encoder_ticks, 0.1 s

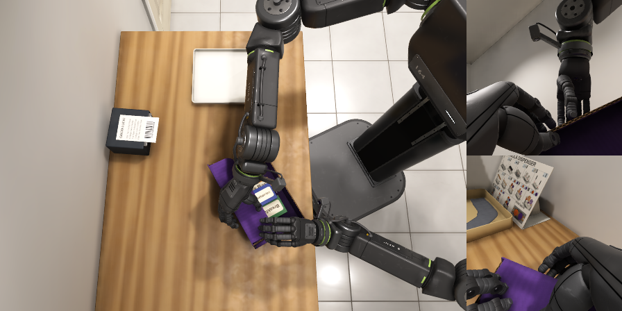R joints 78 22 -84 83 61 -50 74, 610 47 219, -10 50 -86, 99 7 -8, 50, tips 9 2 104, 18 65 106, 3 64 105, -10 65 102, -23 67 92. L joints 36 42 -71 98 -96 -46 146, 573 80 212, 84 -49 -23, -24 5 -97, 6, tips 14 -30 105, 19 -46 105, 2 -50 107, -12 -51 104, -23 -42 92. Torso joints 840. Base. Camera 666 109 1056, -11 -24 -96, -90 43 0
2931,2299,1093,2990,2744,1480,2886,50,9,2,104,18,65,106,3,64,105,-10,65,102,-23,67,92,2459,2520,1241,3157,960,1529,3713,6,14,-30,105,19,-46,105,2,-50,107,-12,-51,104,-23,-42,92,840,0,0,2048

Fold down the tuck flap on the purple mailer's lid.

2929,2300,1091,2993,2738,1482,2889,47,3,6,104,18,65,106,3,64,105,-10,65,102,-23,67,92,2459,2520,1242,3158,966,1532,3711,9,15,-29,104,19,-50,105,2,-54,107,-12,-54,105,-23,-46,92,840,0,0,2048
